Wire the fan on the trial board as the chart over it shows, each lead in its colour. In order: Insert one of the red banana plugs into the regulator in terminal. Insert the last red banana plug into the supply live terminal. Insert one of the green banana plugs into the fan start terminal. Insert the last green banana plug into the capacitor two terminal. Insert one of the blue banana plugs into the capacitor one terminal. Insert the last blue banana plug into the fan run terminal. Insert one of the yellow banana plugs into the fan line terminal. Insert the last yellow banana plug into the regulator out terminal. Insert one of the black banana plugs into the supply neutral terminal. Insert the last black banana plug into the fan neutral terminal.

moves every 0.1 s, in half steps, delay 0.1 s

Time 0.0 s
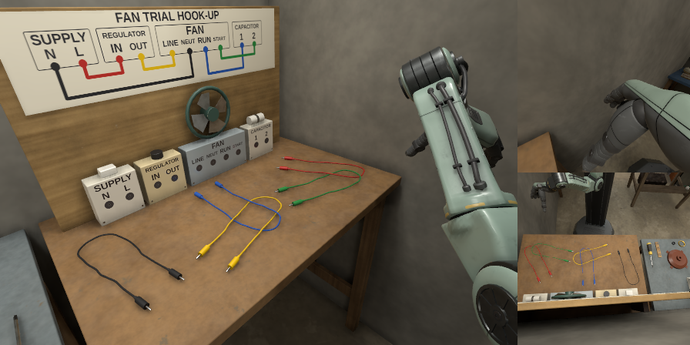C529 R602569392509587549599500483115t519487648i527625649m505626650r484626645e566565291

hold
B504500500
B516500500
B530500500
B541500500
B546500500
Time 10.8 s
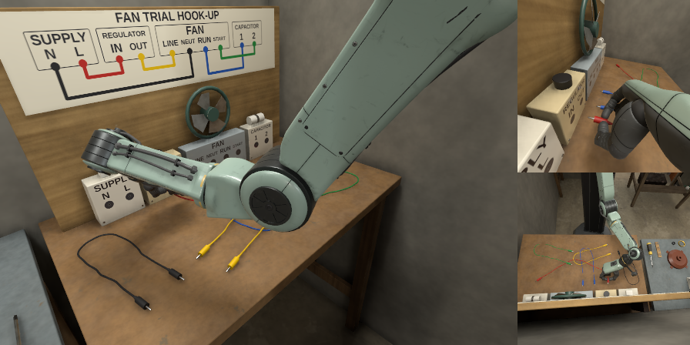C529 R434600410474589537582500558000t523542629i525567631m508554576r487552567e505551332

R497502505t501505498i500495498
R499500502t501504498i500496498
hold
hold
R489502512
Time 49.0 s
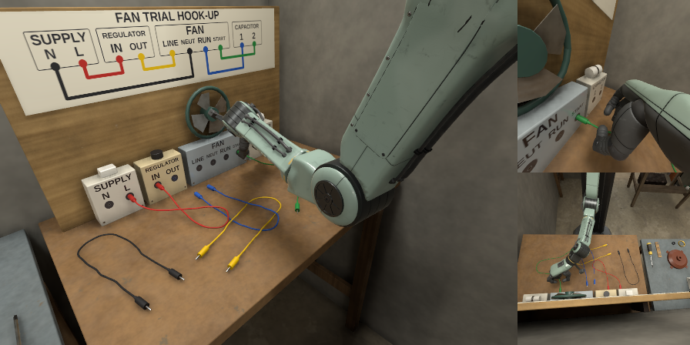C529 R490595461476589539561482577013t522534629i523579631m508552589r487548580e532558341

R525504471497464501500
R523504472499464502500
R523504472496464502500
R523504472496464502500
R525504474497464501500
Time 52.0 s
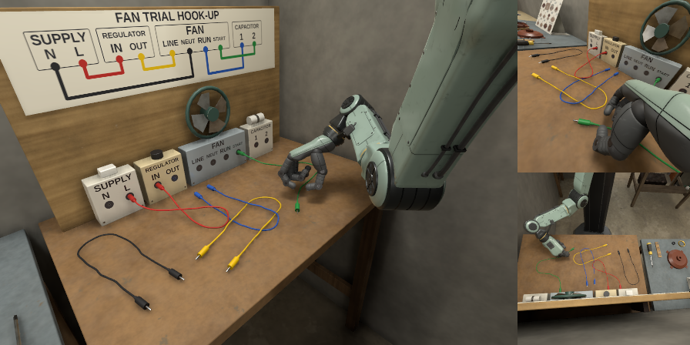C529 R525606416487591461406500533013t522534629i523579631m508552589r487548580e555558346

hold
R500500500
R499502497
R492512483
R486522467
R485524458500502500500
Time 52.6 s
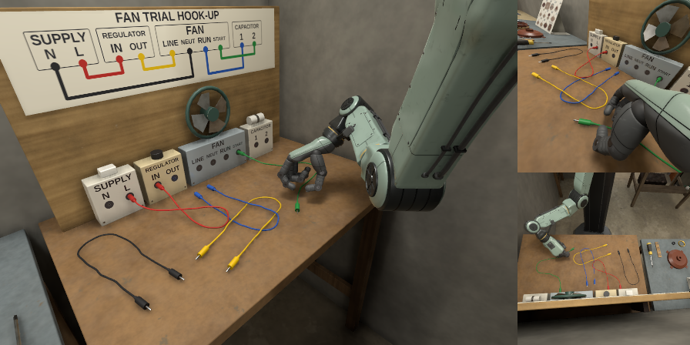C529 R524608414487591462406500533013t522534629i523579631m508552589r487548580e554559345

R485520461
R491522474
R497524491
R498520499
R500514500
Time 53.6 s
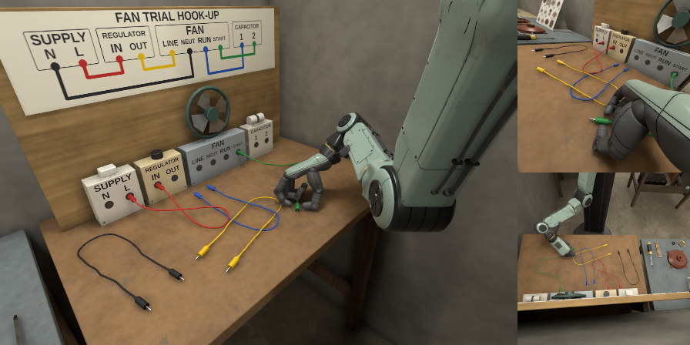C529 R521616407487591462406500534012t522534628i523579630m508552589r487548580e553561337

hold
Ri500495500
Ri500495500
Rt499502500
Rt499502500i500496500
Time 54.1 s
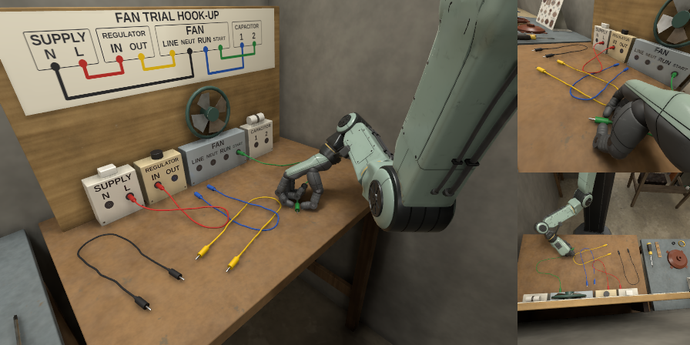C529 R521616407487591462406500534006t523538628i524573630m508552589r487548580e553561337

Rt499503500i500496500
Rt499503501i500496501
Rt499504501i500498501
Rt499501500i500499499
Rt500504498i501495497m500500497r500501497
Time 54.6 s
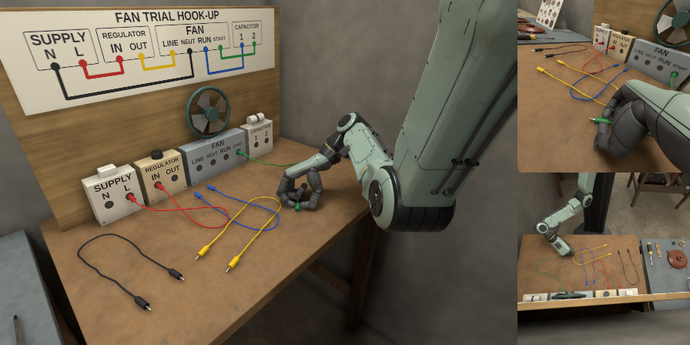C529 R521615407487591462406500534001t523540629i524568631m508552589r487548580e553561337

Rt501507496i502492495m500500496r500500496
hold
Rt500509497i501491496m500500496r500500497
Rm500500496r500500497
Rm500500496r500500497
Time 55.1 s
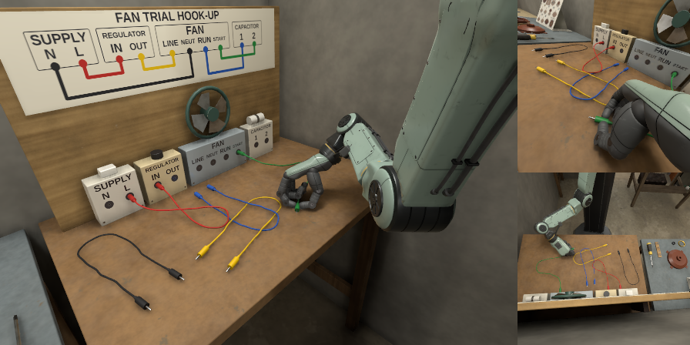C529 R521616407487591462406500534000t523541628i525567629m508552585r487548575e553561337

Rm500500496r500501497
Rt500509496m500500496r500501497
R500502500
R500496500m500501497r500501497
R500486500
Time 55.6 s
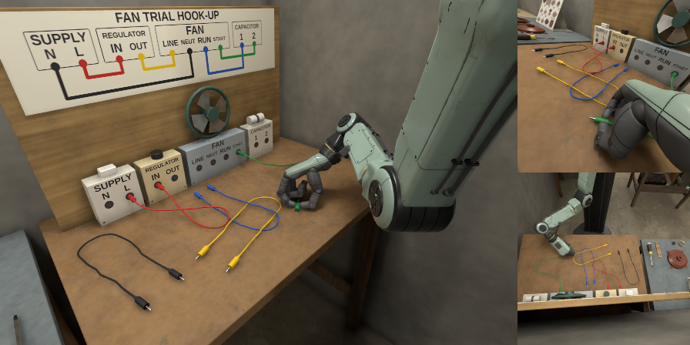C529 R521616407487591462406500534000t523541628i525566630m508552578r487549571e553561337

R500470507499506502500t500506498i501495498m500501498r500501498
R500460517499516502500t500504498i500497499m500501499r500501498
R499466531500526500500
R499478540500532500500r500501499
R500486543500536500500i501496498
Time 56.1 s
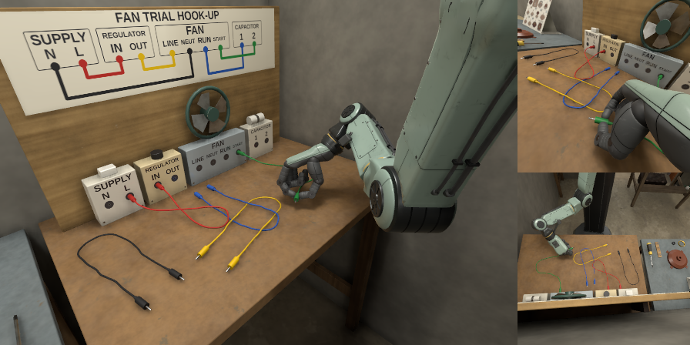C529 R521608410482591463410500544001t522541629i525567631m508554576r487551567e553561337

R500488543500538500500
R500492543500538500500t501506497
R500492543500538500500t501507497i501495497
R498494542502536501500t501508497i501494497
R498494542502536501500t501509496i501493496
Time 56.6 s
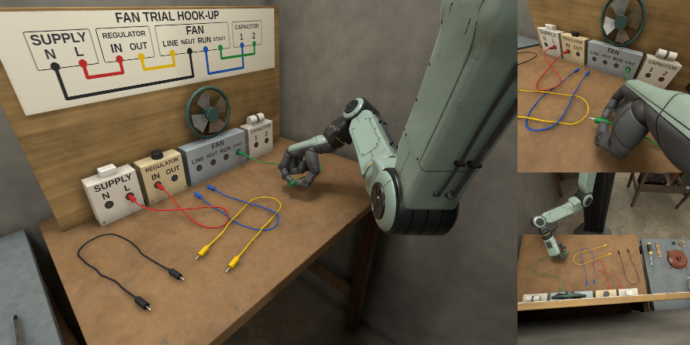C529 R520605423470591471432501573001t523541628i525567630m508554576r487552567e554562335

R500494543500538500500i501492496
R500494543500538500500
R498496542502538501500t501510496i502491496
R498496542502538501500
R499496540500536500500
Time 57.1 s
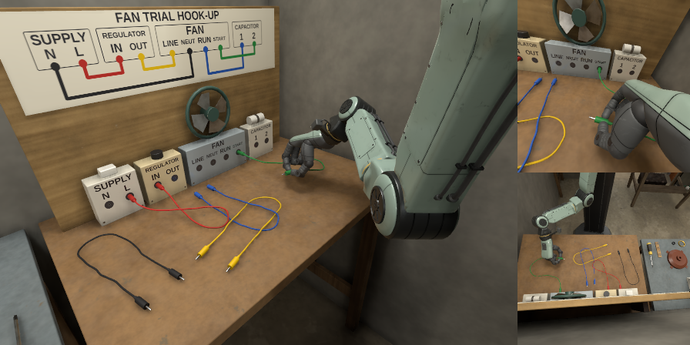C529 R519604436461590483461500592000t523541628i525566630m508554576r487552567e553562334

R499496540500536500500
R498496542503538499500
R498496542503538499500
R496496541500538500500
R496496541500536500500
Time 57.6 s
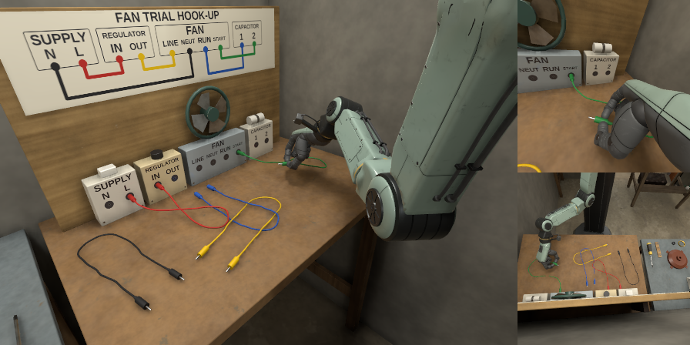C529 R519602448457590498496500600000t523541629i526566631m508554576r487552567e551562334

R498496542501536498500
R498494542503538499500
R498494542502538501500
R498496542500538500500
R497494544500538500500
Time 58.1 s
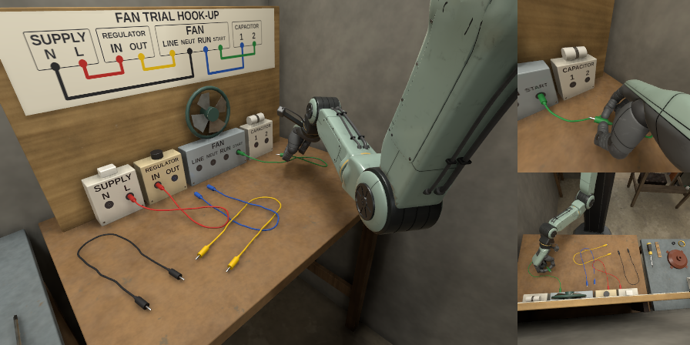C529 R519601461458590513531500595000t523541629i526566631m508554576r487552567e548561338

R495494543500536500500
R497494544501536498500
R497496544501538498500
R494496544502538501500t502511495
R491496545502536501500
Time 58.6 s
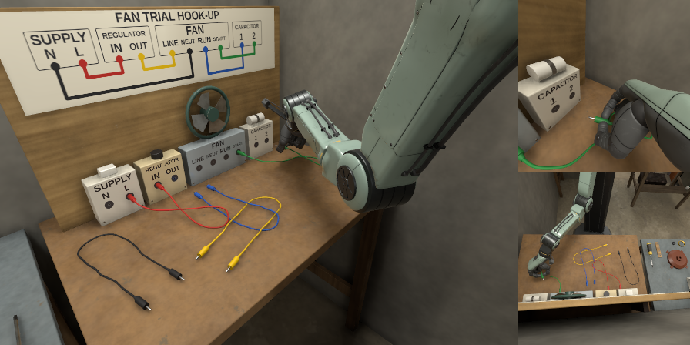C529 R518600474466590527563500578000t523541629i526566631m508554576r487552567e542557348

R490496547500534500500
R487498544500528500500
R484502535500518500500
R484506523
R489504512t501509495i501493496
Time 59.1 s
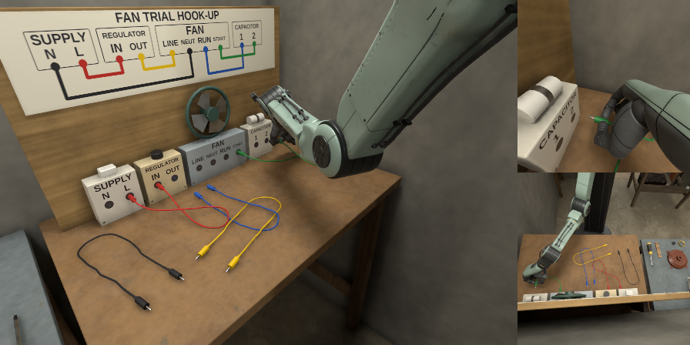C529 R515599486474589536582501558000t523542629i526566631m508554576r487552567e534549362

Rt500506497i500495498
R499498502t501505497i500496498
hold
hold
Rt500505497
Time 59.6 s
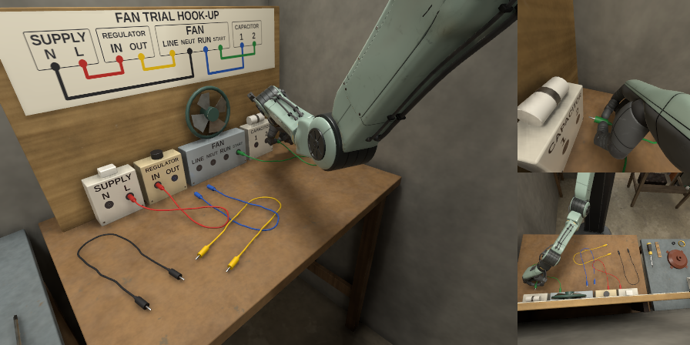C529 R514600488474589536582501557000t524541629i525567631m508554576r487552567e533548365

hold
R497500501
R489504509498498499500
R483506518499496497500
R487512513
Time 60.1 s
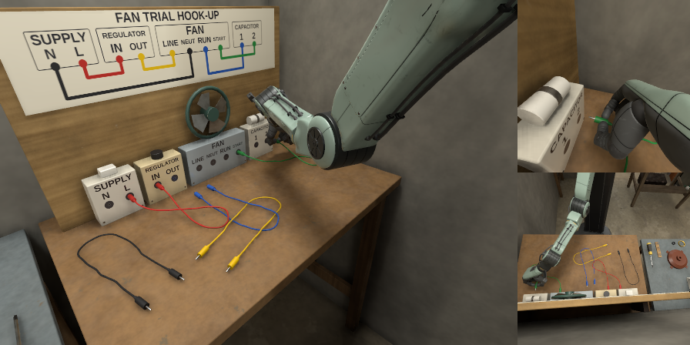C529 R513600488474590536582501558000t523541628i525567631m508554576r487552567e533547366

R494516506
R499512502
R499506502
R498502503
R495500504
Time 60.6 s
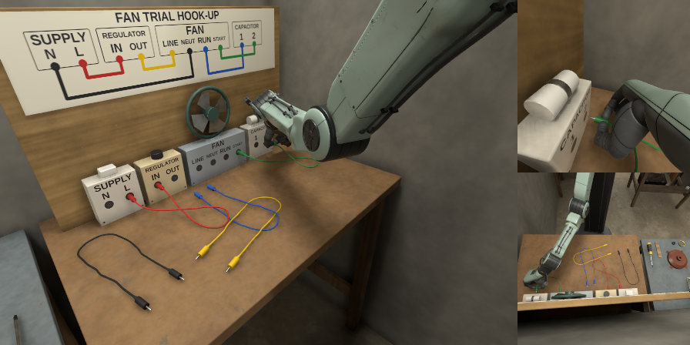C529 R511603491474590536581500559000t523541628i525567631m508554576r487552567e531545368

R495500504
R495500504
R497498505
R497498505
R498500503
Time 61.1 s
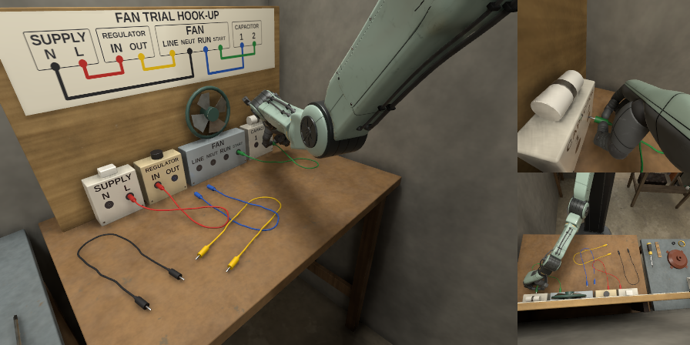C529 R510603492474590536581500559000t523541628i525567631m508554576r487552567e530544370

R496500502
hold
R500500500
hold
R500500500
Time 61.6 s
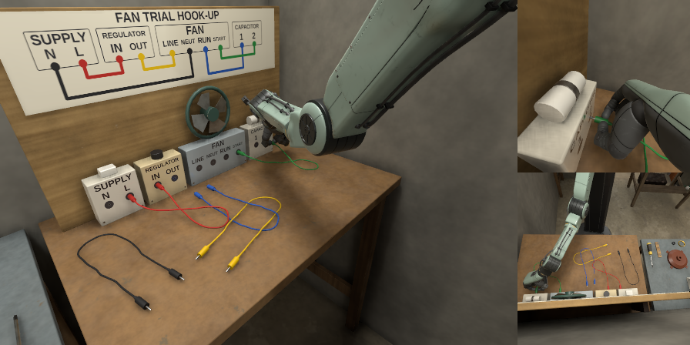C529 R509603492474590536581500559000t523541628i525567631m508554576r487552567e530543370

hold
hold
hold
hold
R498498503497498498500
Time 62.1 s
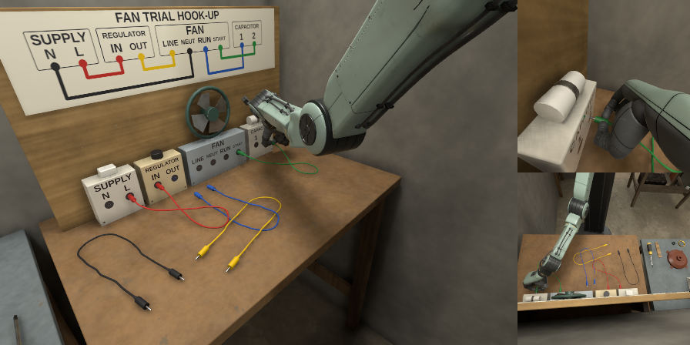C529 R509603492474590536581500559000t523541628i525567631m508554576r487552567e530543370

R494496508495498497500t500508496i501493496m500500502r500500502
R489496512495498497500t501513494i502488494
R487498513t502518491i503483490m500500501
R489498512497498498500t503521488i504481488m500500499r500500499
R489498512497496498500t504523487i505479486
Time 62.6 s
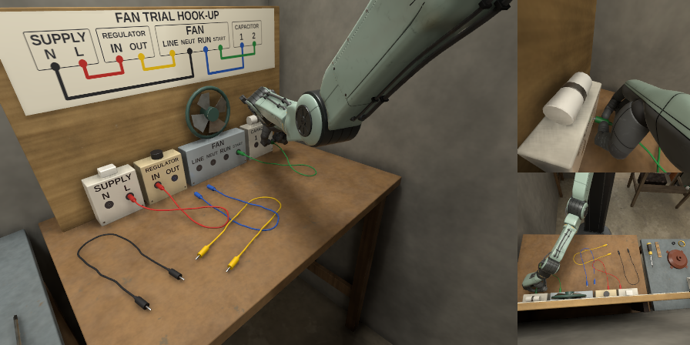C529 R508603494476592532580500560000t522542628i525567631m508554577r487552569e528540374

R492498512497494498500t505525484i505476483
R492498512497492498500t506528482i506474481
R496498509498494499500
hold
hold
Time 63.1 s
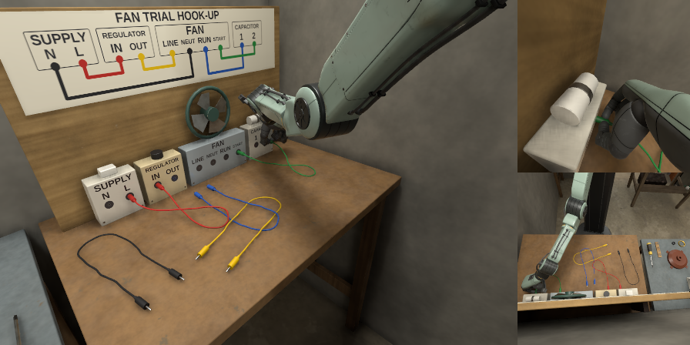C529 R507603495476593528577500564000t522543628i525566631m508554576r487552568e528538376

R499498504
R503498499t504522487i504480486
R504498498t501508496i501492496
Rt500499500i499500500
Ri500501500
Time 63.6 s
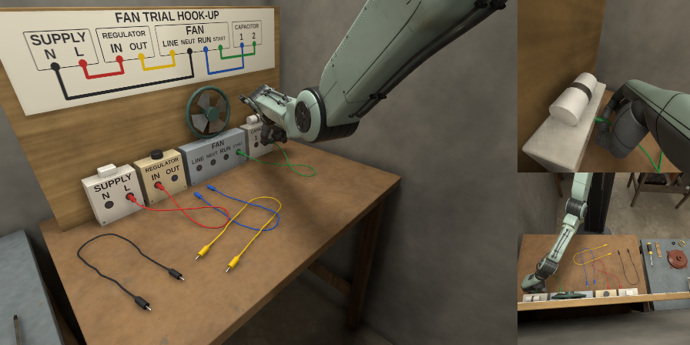C529 R507603495476593529577500564000t522542629i525566631m508554576r487552568e529539375

hold
Rt500499499i500501499
Rt500497499i500503499
Rt500493499i499509499m500499504r500499503
Rt500490500i499511500m500500507r500497507
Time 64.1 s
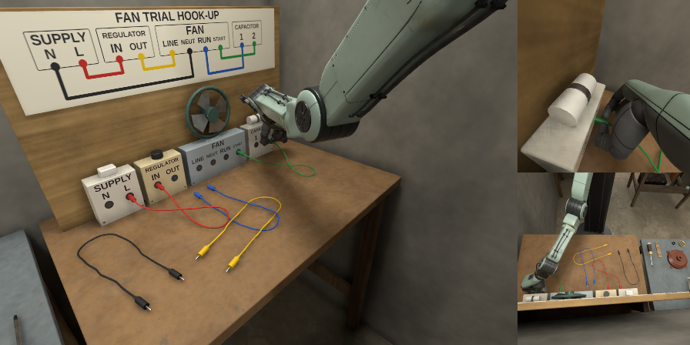C529 R508603495476593528577500564004t522539628i524570631m508554576r487552568e529539375

R500500500t500494501i499508500m500500507r500497508
Rt500499501m500500507r500498508
Rm500499506r500500505
Rt500502500m500499505r500500503
Rr500500502
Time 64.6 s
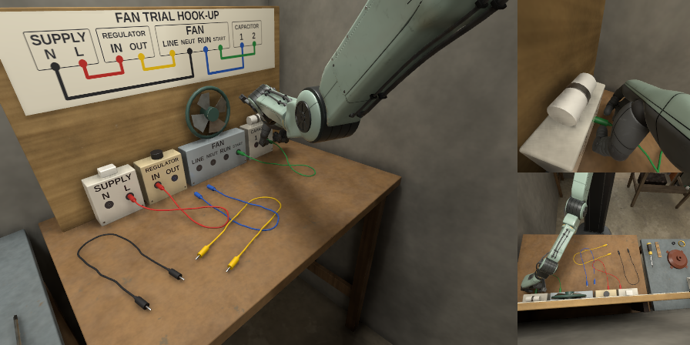C529 R508603495476593528577500564014t522533629i523579631m508553587r487548578e529539375

R501498498
R503492495
R508484488
R510472471500498500500
R505466453
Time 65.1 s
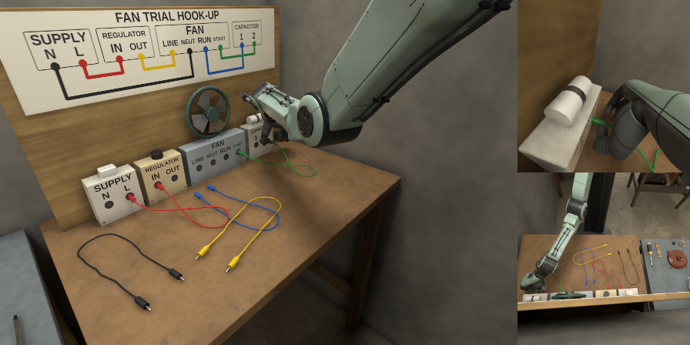C529 R509600493476593528577500564013t522534629i523579631m508552589r487548580e529540374

R483478433502498501500
R458492419502496501500
R446504415502496501500
R439510418503496502500
R437514419502496504500
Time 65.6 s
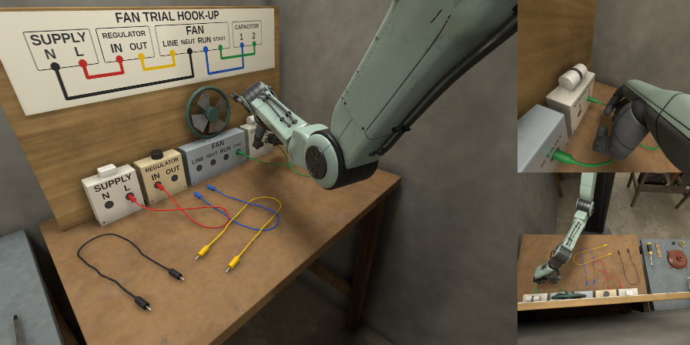C529 R500596473474592530575500566013t522534629i523579631m508552589r487548580e531552356

R438514417501496503500
R437512419501496503500
R436514420502496504500
R437514421502496504500
R438514420501496503500
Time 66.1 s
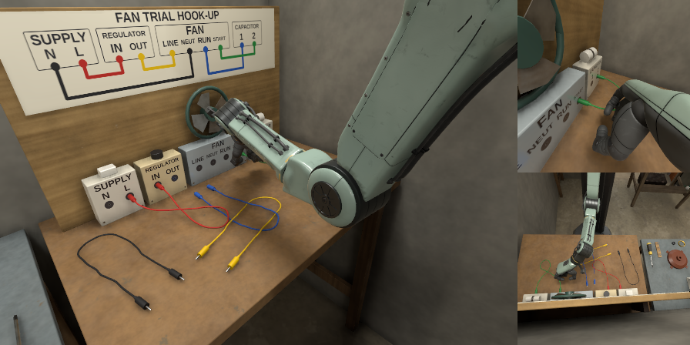C529 R483600450471591531573500569013t522534629i523579631m508552589r487548580e531558341

R437514419502494501500
R440514421502494504500
R451516433
R463516451501498503500
R479518474
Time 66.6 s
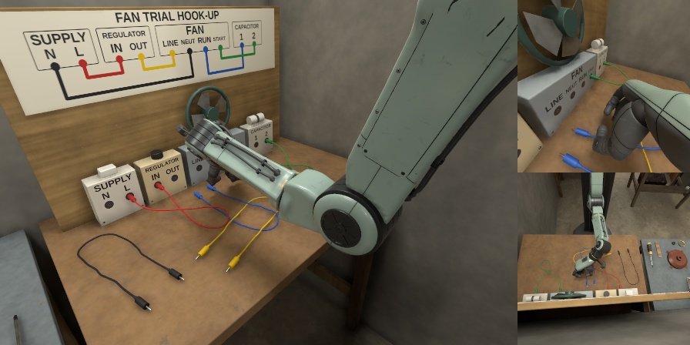C529 R468604430468589532570500571013t522534629i523579631m508552589r487548580e531561330

R494518491
hold
hold
hold
R487512513
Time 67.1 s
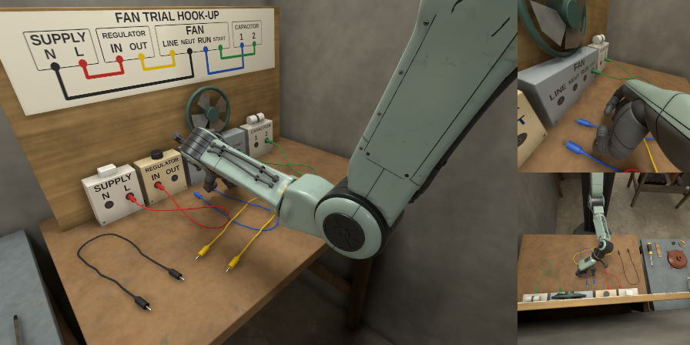C529 R466606427467589532570500571013t522534629i523579631m508552589r487548580e531561328

R472524527500502500500
R469524532500504500500
R470520530
R483520518500502500500
R495522504
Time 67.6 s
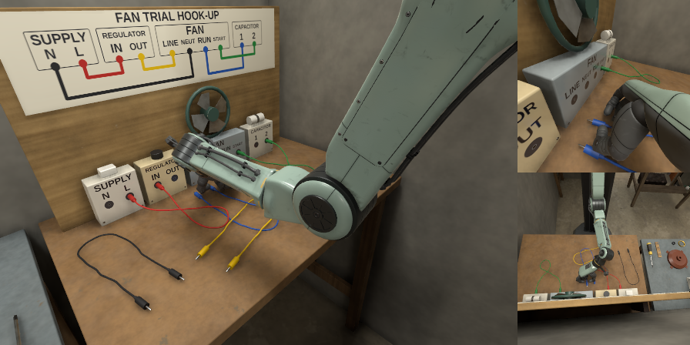C529 R459612434468589532571500570013t522534629i523579631m508552589r487548580e524558335

R500520500
R501518498
hold
hold
Rt500502500i500497500
